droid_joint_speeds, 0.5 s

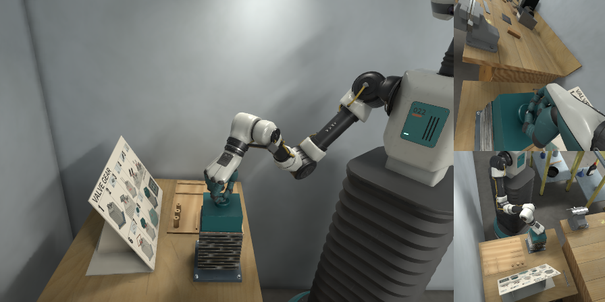R joints 21 21 112 29 -91 -2, 511 -293 228, 4 1 -100, 97 23 4, 0, tips 18 36 106, 19 57 108, 7 43 64, -10 41 57, -22 41 52. Torso joints 401. Base. Camera 942 199 698, -60 -68 -43, -77 63 8

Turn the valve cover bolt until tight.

[0.00, -0.29, 0.02, -0.67, -0.08, 0.38, 1.00, 0.000, 0.000, 0.000, 0.000, 0.000, 0.000, 0.000, 0.004, -0.001, 0.000, 0.000, 0.000, 0.000, 0.000, 0.000, 0.000, 0.000, 0.000, 0.000]
